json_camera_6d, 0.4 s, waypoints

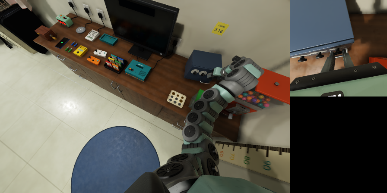R 495 -147 725, 8 -1 100, 97 22 -7, 25. Base. Camera 743, 0 -36 -93
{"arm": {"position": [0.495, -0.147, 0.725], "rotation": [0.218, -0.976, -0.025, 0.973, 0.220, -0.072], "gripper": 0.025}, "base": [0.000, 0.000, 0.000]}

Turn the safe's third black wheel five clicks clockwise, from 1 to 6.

{"arm": {"position": [0.496, -0.146, 0.726], "rotation": [0.261, -0.965, -0.031, 0.965, 0.260, 0.031], "gripper": 0.015}, "base": [0.000, 0.000, 0.000]}
